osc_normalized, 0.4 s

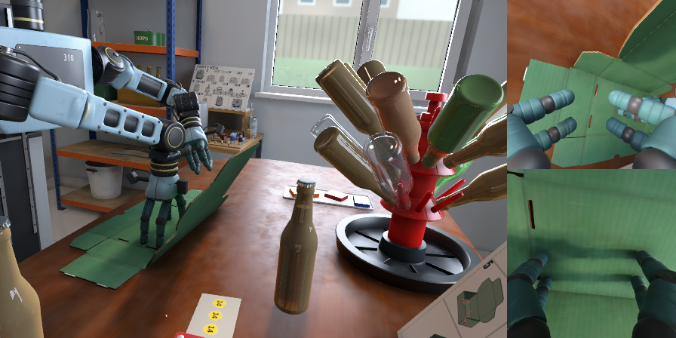R 448 -58 765, 0 0 -100, -7 100 0, 108, tips 18 -62 131, 19 62 131, -19 62 131, -19 -62 131. L 455 144 842, 44 -39 -81, 13 -86 49, 34, tips 19 25 109, 19 -25 109, -19 -25 109, -19 25 109. Base. Camera 811 -697 1136, -23 93 -29, 96 26 7

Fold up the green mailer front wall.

[0.052, 0.136, 0.001, 0.001, -0.001, 0.086, -0.93, 0.000, 0.000, 0.000, 0.000, 0.000, 0.000, 0.000, 0.000, 0.000, 0.000, 0.000, 0.000, -0.320, -0.151, -0.158, 0.027, 0.305, 0.646, 0.40, 0.000, 0.000, 0.000, 0.000, 0.000, 0.000, 0.000, 0.000, 0.000, 0.000, 0.000, 0.000, 0.000, 0.000, 0.000]
